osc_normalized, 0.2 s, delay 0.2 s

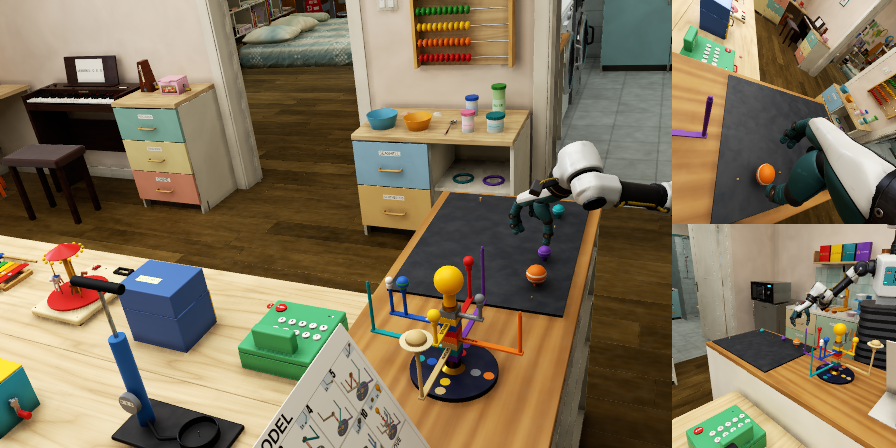R 389 -471 167, 1 1 -100, 61 -79 -1, 64, tips 15 7 124, 24 86 125, 6 86 125, -9 40 66, -21 39 59. Base. Camera 613 786 894, 15 -87 -46, -99 -10 -13

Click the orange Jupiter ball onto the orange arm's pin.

[-0.018, -0.030, -0.145, -0.003, 0.002, -0.039, -0.33, 0.000, 0.000, 0.000, 0.000, 0.000, 0.000, 0.000, 0.000, 0.000, 0.000, 0.000, 0.000, 0.000, 0.000, 0.000, 0.000, 0.000, 0.000]
